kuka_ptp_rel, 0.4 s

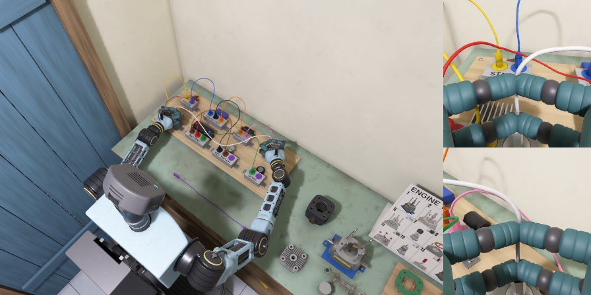R joints 42 11 -27 55 92 -33 21, 722 -61 113, 69 69 -21, 71 -71 0, 0, tips 19 -3 109, 19 7 109, -19 5 110, -19 -5 110. L joints -4 20 12 105 18 -27 93, 595 406 113, 97 13 -21, 13 -99 0, 0, tips 19 4 109, 19 -6 109, -19 -5 110, -19 5 110. Torso joints 697. Base. Camera -46 -428 1408, 40 34 -85, 61 -79 -3

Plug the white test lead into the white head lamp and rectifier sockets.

R: PTP_REL {A1 0.08, A2 -1.36, A3 1.10, A4 -2.78, A5 1.53, A6 -0.29, A7 -3.76}
L: PTP_REL {A1 0.23, A2 0.03, A3 -0.52, A4 -2.10, A5 0.28, A6 1.87, A7 -0.44}
